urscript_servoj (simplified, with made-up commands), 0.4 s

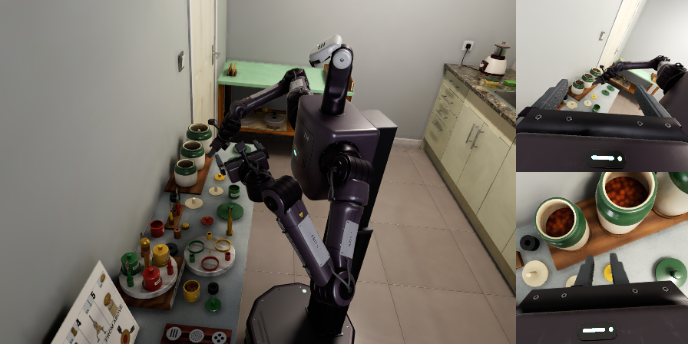R joints 84 109 -111 114 -39 -26 -62, 367 -550 911, 40 -29 -87, -55 -83 2, 26. L joints 20 41 12 137 -69 28 -86, 361 63 1279, 9 -99 -10, -95 -12 28, 110. Torso joints 783. Base. Camera 542 993 1832, -22 -81 -55, -97 22 7
right: servoj([1.4692, 1.8940, -1.9393, 1.9919, -0.6812, -0.4567, -1.0737])
right: rq_move(195)
left: servoj([0.3569, 0.7204, 0.2096, 2.3829, -1.1980, 0.4909, -1.5026])
left: rq_move(0)
set_torso([0.783])
set_base([0.000, 0.000, 0.0000])

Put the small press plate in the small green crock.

right: servoj([1.3567, 1.7414, -2.0541, 2.0513, -0.5286, -0.5318, -1.0414])
set_base([0.000, 0.000, -0.0002])
